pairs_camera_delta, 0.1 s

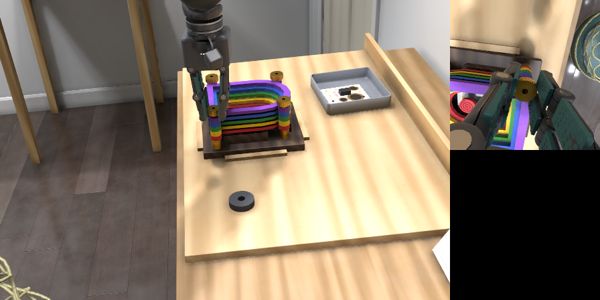R -22 -82 1092, 8 84 54, -99 1 13, 22. Camera 640, -8 -84 -54

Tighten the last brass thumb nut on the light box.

position x=-1 y=+1 z=+0 rotation rx=-0.5 ry=-0.4 rz=-0.3 grip=+14
